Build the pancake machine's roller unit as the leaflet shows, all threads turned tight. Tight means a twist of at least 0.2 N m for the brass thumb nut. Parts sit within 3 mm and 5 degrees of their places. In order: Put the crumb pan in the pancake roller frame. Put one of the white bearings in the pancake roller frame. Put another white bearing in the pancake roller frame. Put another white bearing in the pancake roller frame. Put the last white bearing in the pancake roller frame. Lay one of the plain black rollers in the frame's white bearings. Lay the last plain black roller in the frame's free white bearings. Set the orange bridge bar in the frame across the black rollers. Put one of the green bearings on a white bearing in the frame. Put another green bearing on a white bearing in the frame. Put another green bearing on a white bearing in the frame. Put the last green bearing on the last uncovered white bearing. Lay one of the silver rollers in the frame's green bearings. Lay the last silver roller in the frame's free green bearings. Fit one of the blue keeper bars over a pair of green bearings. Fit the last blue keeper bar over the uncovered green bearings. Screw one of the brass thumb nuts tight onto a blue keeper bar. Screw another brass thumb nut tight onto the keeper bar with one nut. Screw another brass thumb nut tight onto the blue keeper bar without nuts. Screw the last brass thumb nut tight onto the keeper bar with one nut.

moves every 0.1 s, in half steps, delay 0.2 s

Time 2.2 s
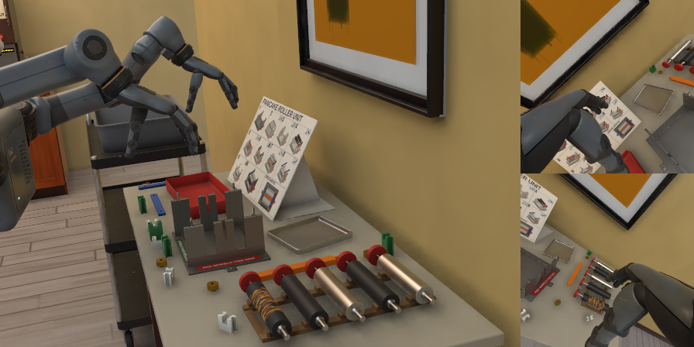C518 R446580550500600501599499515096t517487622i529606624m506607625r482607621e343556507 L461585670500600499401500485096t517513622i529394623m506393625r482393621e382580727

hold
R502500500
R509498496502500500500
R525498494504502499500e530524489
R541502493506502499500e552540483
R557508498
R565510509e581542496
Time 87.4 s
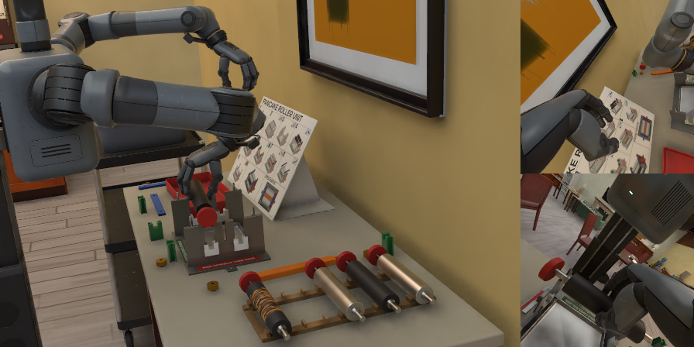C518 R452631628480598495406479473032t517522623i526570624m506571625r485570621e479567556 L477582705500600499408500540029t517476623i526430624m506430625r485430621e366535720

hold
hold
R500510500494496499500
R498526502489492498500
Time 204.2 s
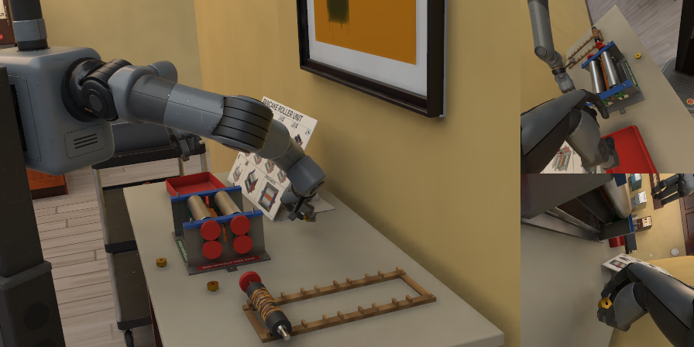C518 R518654643541580544435492576018t517530623i525565624m506564624r487541559e486568537 L436619679494594534442469576020t517479608i526429609m506456575r487460567e344559714

R466404547t501515495i499492498m500491497e508432513
R456424561t501516495r500501499e510450523
R452450563e513484526
R452462563r500501499e509528517 Le498496500
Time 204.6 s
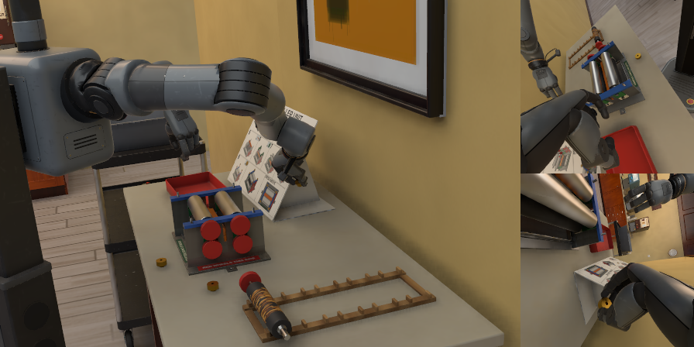C518 R512631650542579544435492575017t517531623i525564624m506564624r487542557e488551536 L436619679494594534442469576020t517479608i526429609m506456575r487460567e344559714

R452466563e507550515 Le500500500
R456470559502500500500
R466472549
R477484532
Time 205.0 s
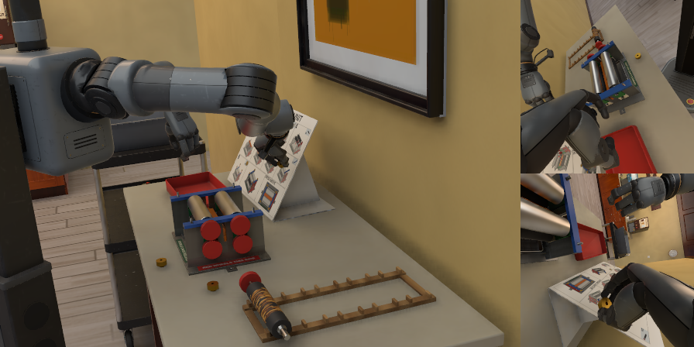C518 R502623664541580544435492575017t516531623i525564624m506564624r486543556e490555541 L436619679494594534442469576020t517479608i526429609m506456575r487460567e344559714

R489492516
Rt501512497i500494499m500493497
Rt501510497i500495498
hold
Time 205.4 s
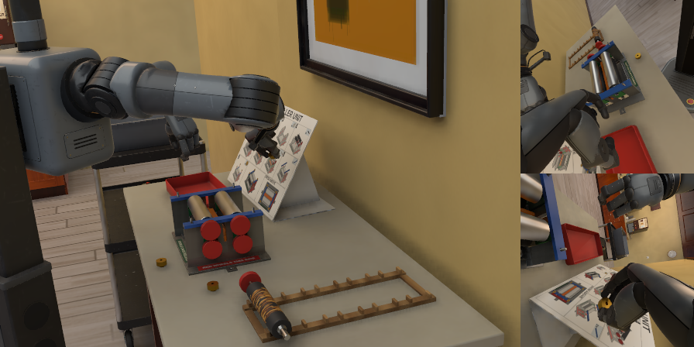C518 R498620670541579545435492575017t516531623i525564624m506564624r486543556e491560545 L436619679494594534442470576020t517479608i526429609m506456575r487460567e344559714

hold
Ri500496499m500494498 B500500497
R500498500 B500500490
B500500479
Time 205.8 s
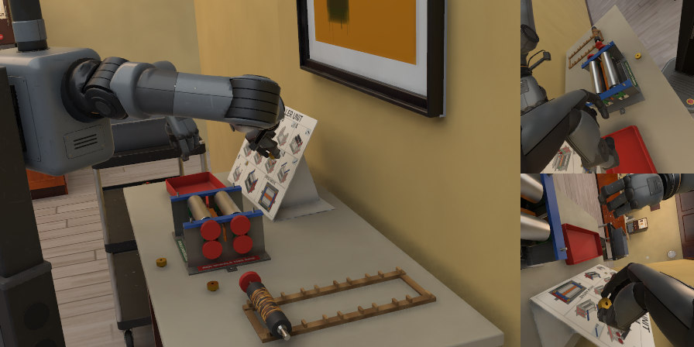C518 R498620670541579545435492575017t516530623i525564624m506563624r486543556e491560545 L436619679494594534442469576020t517479608i526429609m506456575r487460567e344559714

B500500469
R501500496 B500500460
R501500496 B500500453
L502500498 B500500446
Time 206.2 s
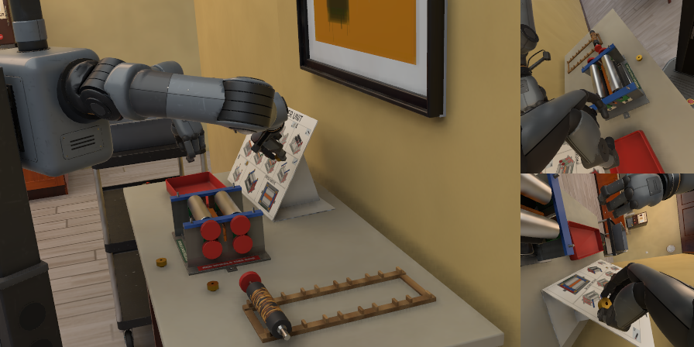C518 R503620661544579542440492580017t516530623i525564624m506564624r486543556e489560538 L442619674497594534448470580020t517479608i526429609m506456575r487460567e351559715

B500500440
R500500498 B500500434
L500498498 B500500429
B500500424
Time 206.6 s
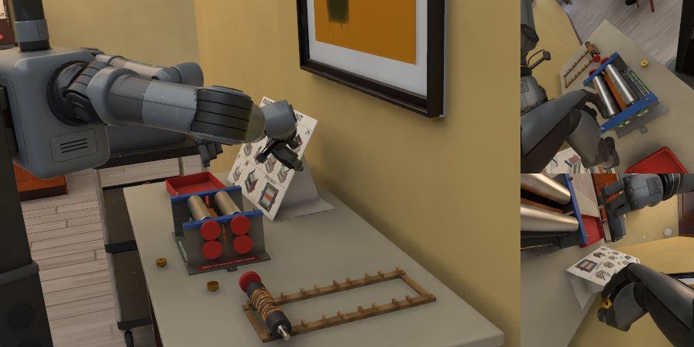C518 R513620636551579533455492589017t516530623i525564624m506564624r486543556e478560519 L456619660503594534462470587020t517479608i526429609m506456575r487460567e372559716

B500500421
R500498498500502500500 L500500498 B500500419
B500500419
B500500420
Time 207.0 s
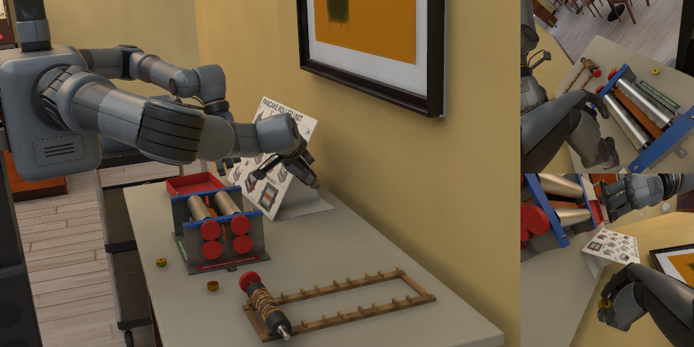C518 R520620601557579521476492597017t516530623i525564624m506564624r486543556e460560496 L470619638510594532483469594020t517479608i526429609m506456575r487460567e400559712

B500500422
B500500424
B500500428
B500500433
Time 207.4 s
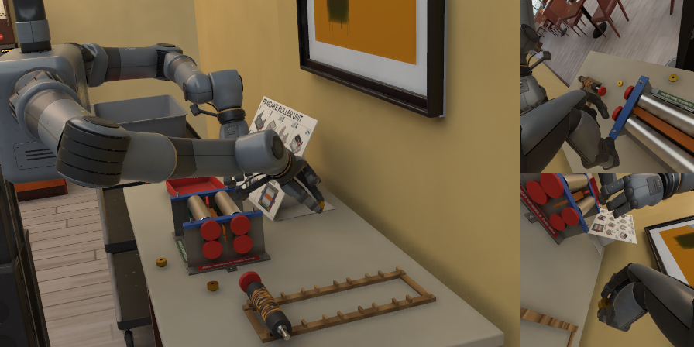C518 R518620564561579506501492600017t516530623i525564624m506564624r486543556e434560476 L478619611518594529506469595020t517479608i526429609m506456575r487460567e429559700

B500500439
Rm500493497 B500500446
R501500504 B500500454
L501500504 B500500463
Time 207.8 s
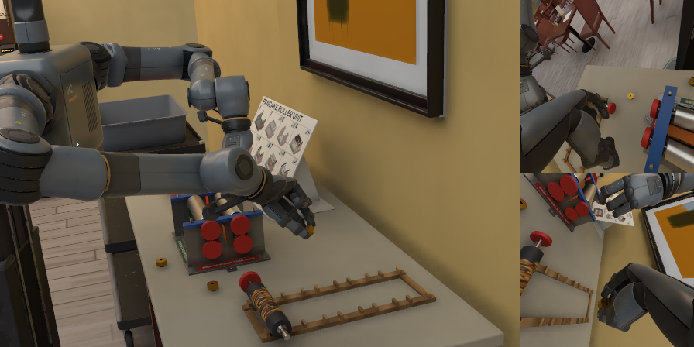C518 R510620534561579494521492597017t516530623i525564624m506564624r486543556e409560465 L480619589523594525525469592020t517479608i526429609m506456575r487460567e450559685

L501500504 B500500471
R500498502 B500500479
B500500489
R501498504500498500500 B497500497
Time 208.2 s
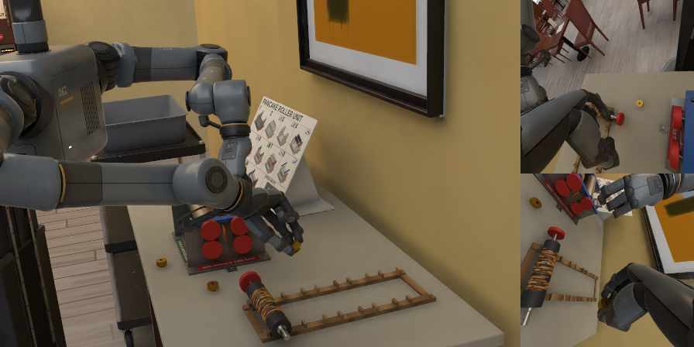C518 R503620519560579487531492595017t517530623i525564624m506563624r486543556e394560461 L479619577526594522535469589020t517479608i526429609m506456575r487460567e461559674

L501500504 B488500501
B474500501
B460500501
B449500500
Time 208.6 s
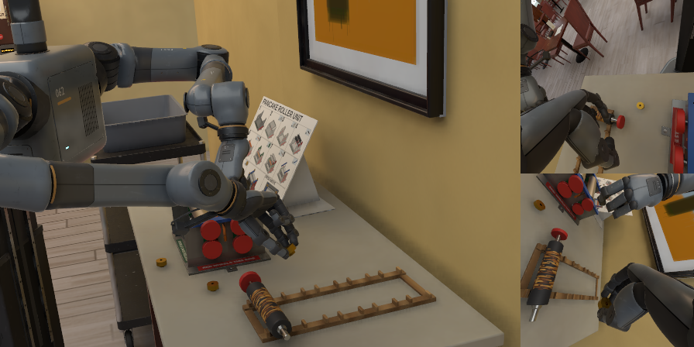C518 R500621518559580487532492594017t517530623i525564624m506563624r486543556e389560461 L477620576526594522536470588020t517479608i526429609m506456575r487460567e461559673

L484492501 B444500500
B441500499
B443500500
B450500500
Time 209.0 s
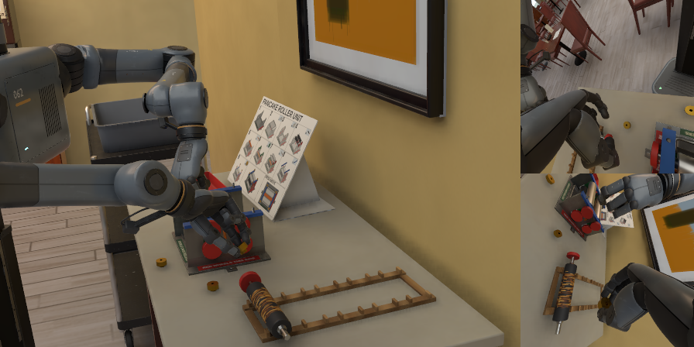C518 R476620522560579487532492595017t517530623i525564624m506563624r486543556e369560464 L453619580526594522536469588020t517479608i526429609m506456575r487460567e440559677

B460500500
Rt500510497i500496499 B473500500
B487500500
B497500506
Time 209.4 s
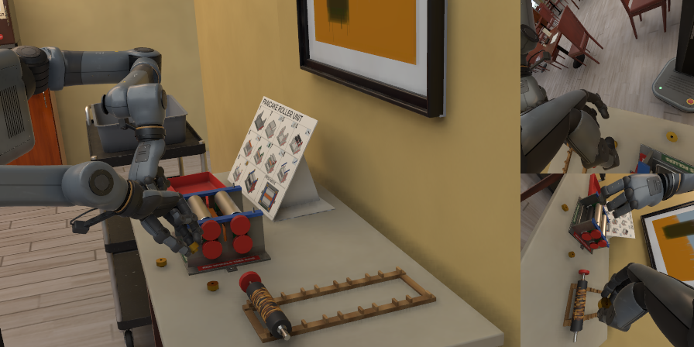C518 R455620526560579487532492594017t517530623i525564624m506563624r486543556e347560468 L432619584527594522536469588020t517479608i526429609m506456575r487460567e418559680

B501500519
R506504501 L506504501 B501500538
R501498506 B500500553
L495498509 B499500563
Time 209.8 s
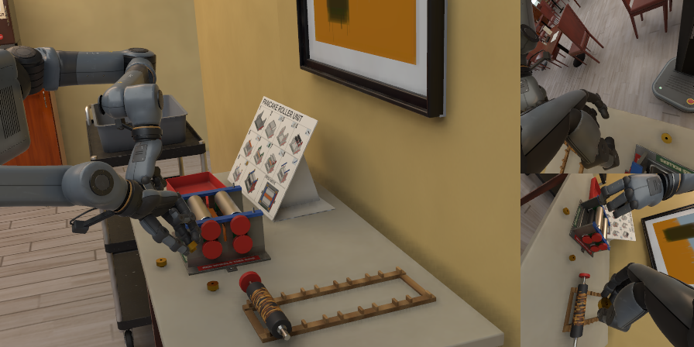C518 R457620530560579489528491595017t516530623i525564624m506563624r486543556e346560469 L432619587525594523533469589020t517479608i526429609m506456575r487460567e413559683

B500500566
B500500564
R502502498 B500500557
B500500545
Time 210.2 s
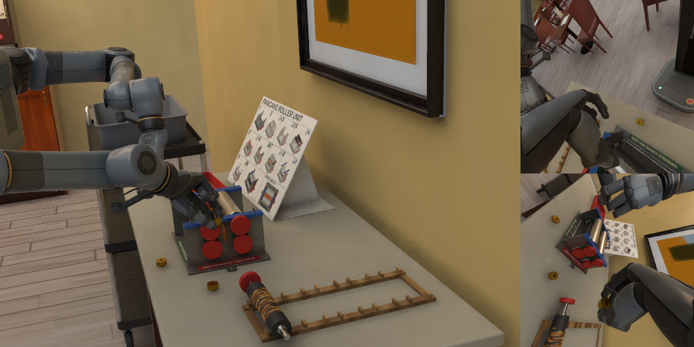C518 R467620559561579501510492599017t516530623i525564624m506563624r486543556e369560476 L431619610521594527515470594020t517479608i526429609m506456575r487460567e396559698

L497498496 B500500529
R497498496 B500500512
L499498496
hold
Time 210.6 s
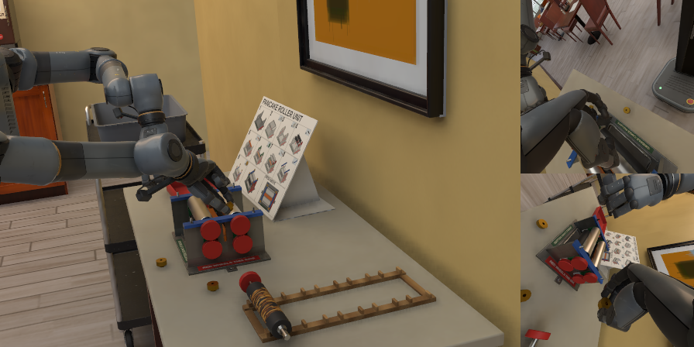C518 R471620577560579508498492600017t516530623i525564624m506563624r486543556e386560484 L429619623517594529504470595020t517479608i526429609m506456575r487460567e381559708

hold
R500500500
L498500502
hold
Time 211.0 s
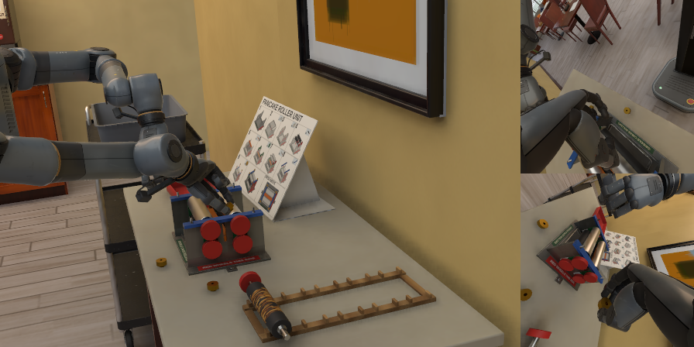C518 R471620576560579508498492600017t516530623i525564624m506563624r486543556e386560484 L430619622517594530504469595020t517479608i526429609m506456575r487460567e381559708

hold
hold
hold
hold
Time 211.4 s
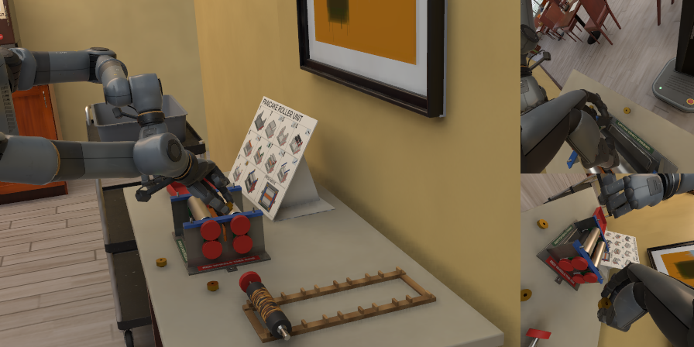C518 R471620576560579508498492600017t516530623i525564624m506563624r486543556e386560484 L430619622517594529504469595020t517479608i526429609m506456575r487460567e381559708

hold
hold
hold
R504500509501504504500 L500502512498496500500
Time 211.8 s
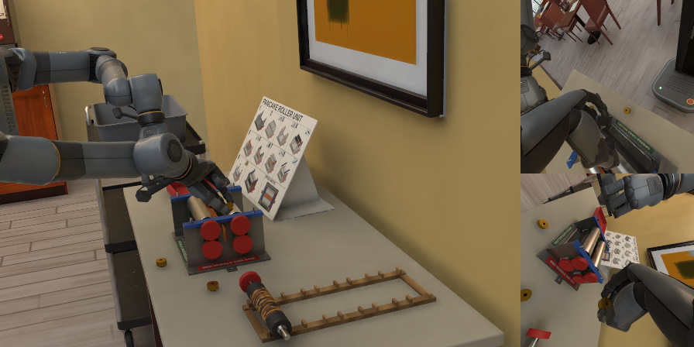C518 R471620576560579508498492600017t516530623i525564624m506563624r486543556e386560484 L430619623517594529504469595020t517479608i526429609m506456575r487460567e381559708

R508500521502512510500 L499508531496488503500
R515500540502520520500 L499516561492478503500
R523502559505528528500 L499520587491470504500
R530502576508538535500t500511497m500492496 L499526608489464504500
